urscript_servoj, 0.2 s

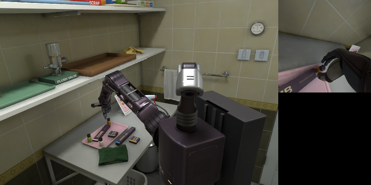R joints 146 53 118 76 -30 14 -124, 201 -728 941, 0 0 -100, -16 -99 0, 29, tips 12 19 104, 20 60 105, 6 60 105, -8 34 55, -18 33 50. Torso joints 642. Base. Camera 368 444 1564, -32 -87 -37, -93 36 -4
servoj([2.5512, 0.9242, 2.0604, 1.3199, -0.5174, 0.2414, -2.1641])
rq_move(165)
set_thumb([0.012, 0.019, 0.104])
set_index([0.020, 0.060, 0.105])
set_middle([0.006, 0.060, 0.105])
set_ring([-0.008, 0.034, 0.055])
set_little([-0.018, 0.033, 0.050])
set_torso([0.642])
set_base([0.000, 0.000, 0.0000])

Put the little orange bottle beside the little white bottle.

servoj([2.6853, 1.0053, 1.9967, 1.2392, -0.5600, 0.2590, -2.2698])
rq_move(164)
set_thumb([0.013, 0.019, 0.104])
set_index([0.020, 0.059, 0.105])
set_middle([0.006, 0.059, 0.105])
set_ring([-0.008, 0.034, 0.056])
set_little([-0.017, 0.033, 0.050])
set_base([0.000, 0.000, 0.0001])
